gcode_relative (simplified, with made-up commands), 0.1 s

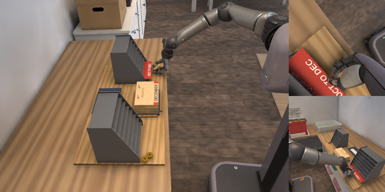R 585 -373 800, 86 9 -50, -50 -5 -87, 10, tips 12 28 105, 20 51 105, 5 51 105, -8 34 55. Base. Camera 419 772 1561, 15 -76 -64, -99 -15 -6

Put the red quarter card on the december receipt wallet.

G91 G1 X4.9 Y0.2 Z0.0 A0.0 B0.0 C0.0 S10.1
